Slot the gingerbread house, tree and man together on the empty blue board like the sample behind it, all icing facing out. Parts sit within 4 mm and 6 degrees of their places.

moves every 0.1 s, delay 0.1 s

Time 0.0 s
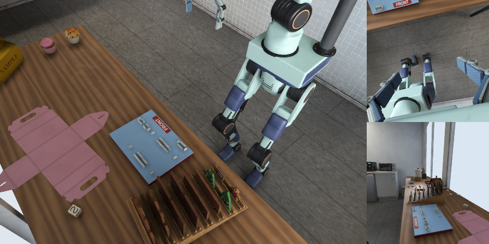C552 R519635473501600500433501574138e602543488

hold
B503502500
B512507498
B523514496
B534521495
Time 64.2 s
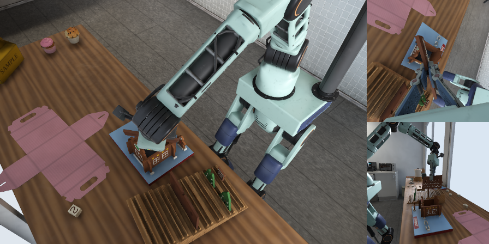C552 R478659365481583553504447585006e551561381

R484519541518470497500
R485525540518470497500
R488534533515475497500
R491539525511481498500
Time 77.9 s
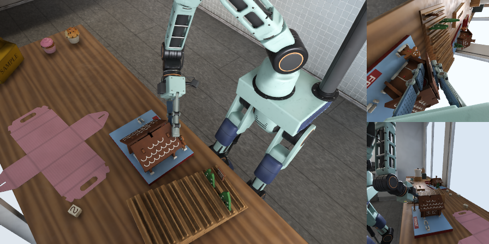C552 R493689389504555417539423450022e517569425

hold
R506497507
R511493514
R511485517
R510476514
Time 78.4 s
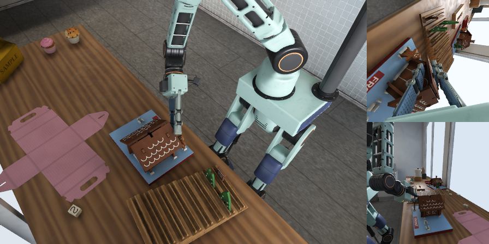C552 R496687393504555417539423450022e520567427

R507460507500499501500
R505449499502496502500
R510449489505488506500
R516457482509481510500
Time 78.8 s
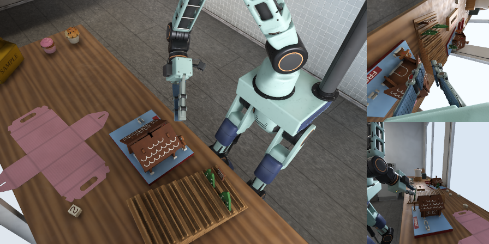C552 R499669394506558418543425450022e539553425

R520476477511475513500
R522496475512472514500
R523509474513471515500
R524516475513472515500
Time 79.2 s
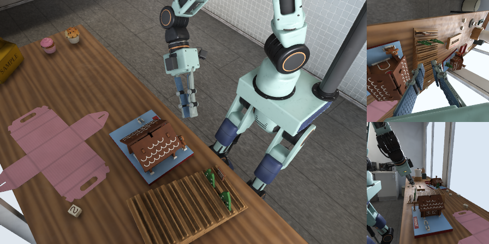C552 R508662384521573435574445461022e556546421

R524519476513472515500
R522519475513471515500
R523519475513471516500
R523519475513472516500
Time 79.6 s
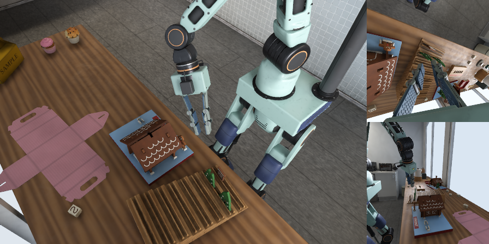C552 R519670374525589462595470491022e563545417

R523519475513472516500
R522520475513472515500
R522524475512473515500
R520526478511476513500
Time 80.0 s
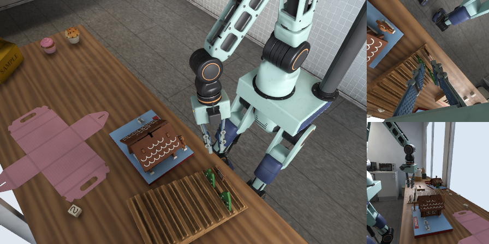C552 R529679363513599489595491529022e565546409

R514524485508483509500
R507519491504490505500
R503510497501496502500
hold
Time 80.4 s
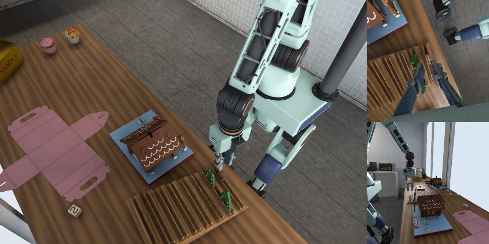C552 R534688357502600501587498549022e564548401

R500500500
hold
R500502501
R499508502
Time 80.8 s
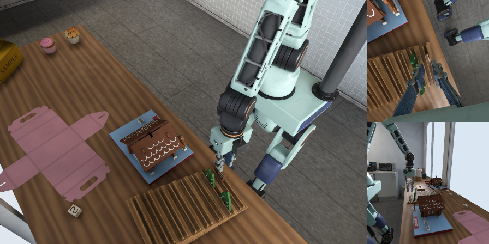C552 R534688357502600501587498549022e564548401

R499515503500500501500
R499520502
R500521501
R500521500
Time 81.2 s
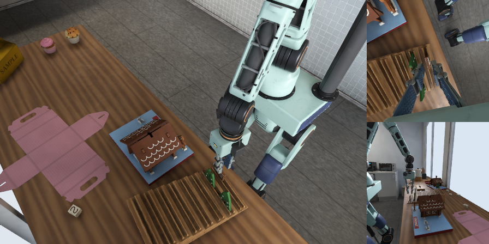C552 R534695358501600501587499549022e560551395

R500519500
R500514500
R500509500
R500505500
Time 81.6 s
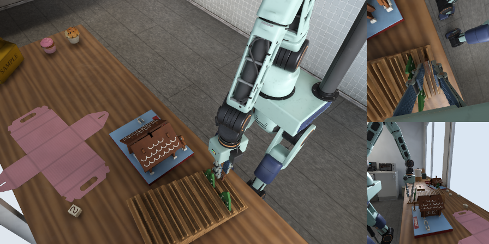C552 R534702358501600501587499549022e556554390

hold
hold
hold
R500499500499500500485
hold
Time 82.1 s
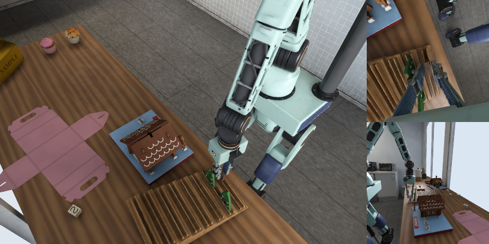C552 R534703358501600501587499549022e556554390

hold
hold
hold
hold
R500500500500500500497
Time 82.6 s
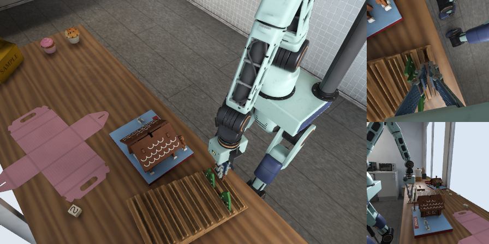C552 R534703358501600500587499549006e556554390

hold
hold
hold
hold
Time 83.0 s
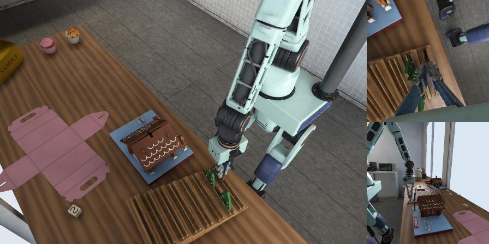C552 R534703358501600500587499549006e556554390

R500492500
R500482500
R498469501
R494460503
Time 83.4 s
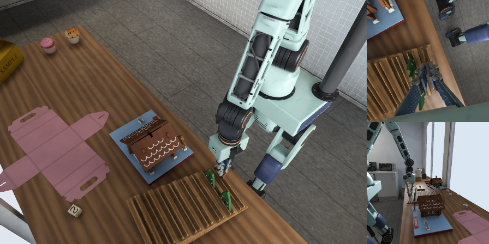C552 R533696358501600500587499549006e560550396

R486455506501499500500
R478454510501498500500
R467459513500498500500
R459466517500497500500
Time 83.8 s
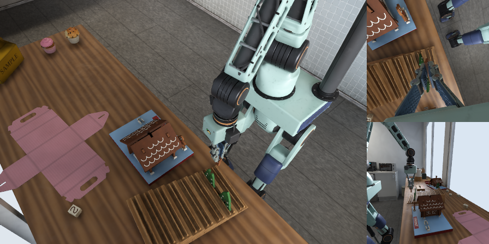C552 R525677362500600500586500551006e567545409

R453475519501496500500
R451481520501496500500
R450486521500496500500
R450489521500496500500
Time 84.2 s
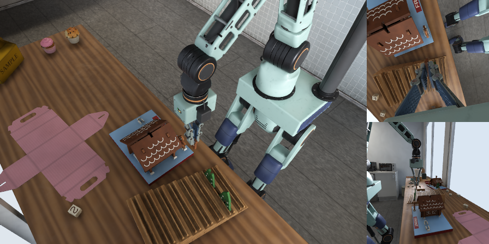C552 R504667370501600500583499556006e563546411

R449491521500496500500
R449492520500496500500
R452496519500497500500
R457500518500497501500
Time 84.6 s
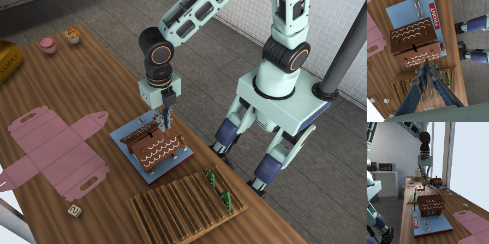C552 R482664379502600499579499561006e551550408

R470506512500498501500
R484509507500499501500
R494507502500499501500
hold
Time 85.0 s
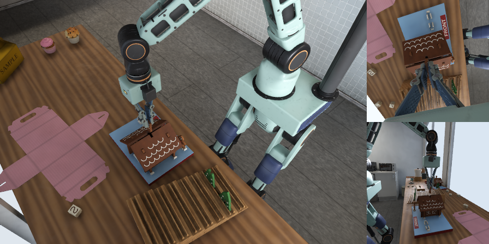C552 R473667382502600499578499563006e544553407

hold
hold
R500500500
hold
R501502500501500501500
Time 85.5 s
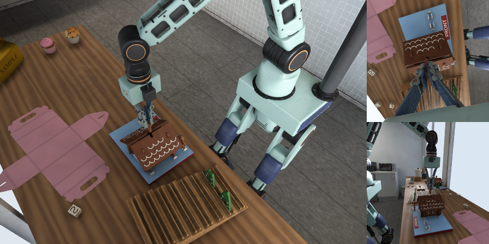C552 R473667382502600499578499563006e545553407

R502504499
R502505498500500501500
R501506499
R500506500
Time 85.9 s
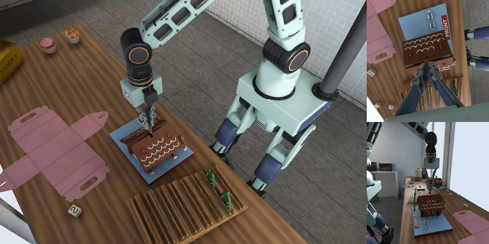C552 R474669382500600500578500563006e545553406

R500506500
R500506500
R500506500
R500506500
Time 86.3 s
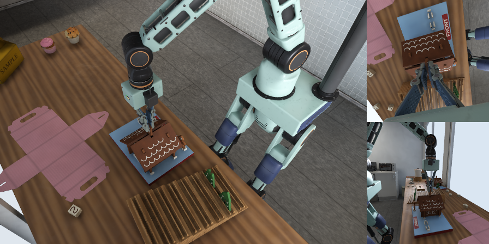C552 R474672382500600500578500563006e544553405

R500505500
R500505500
R500505500
R500504500
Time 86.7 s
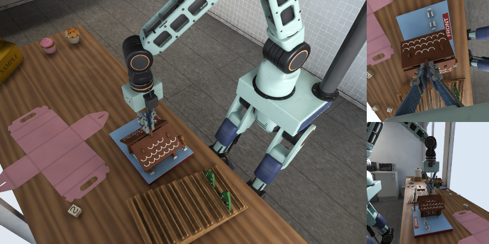C552 R473674382500600500578500563006e543554405

hold
hold
R500500500
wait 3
R500500500500500500516
hold
hold
